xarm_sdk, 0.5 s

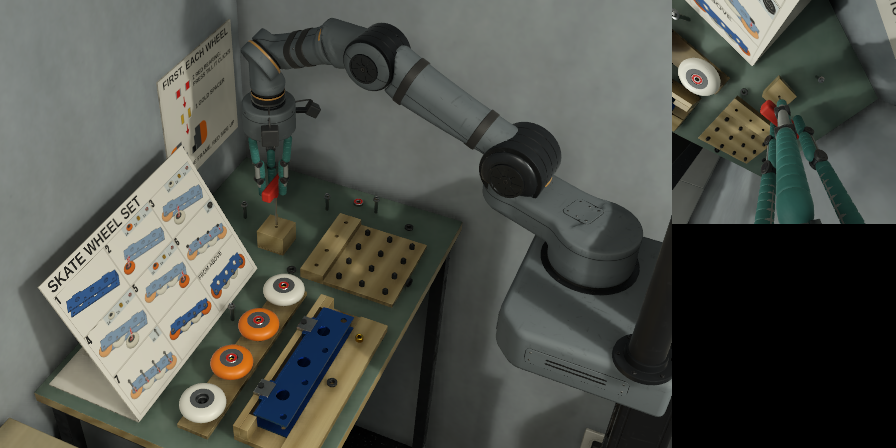R 697 -109 153, 0 0 -100, 100 1 0, 30. Base. Camera -27 1135 1304, 32 -68 -66, -90 -43 1
arm.set_servo_cartesian([697.1, -109.5, 153.2, -179.8, -0.2, 90.3])
arm.set_gripper_position(196)
base.move(0.0, 0.0, 0.0)

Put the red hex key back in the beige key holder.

arm.set_servo_cartesian([697.4, -109.2, 148.1, -179.8, -0.2, 90.3])
arm.set_gripper_position(0)
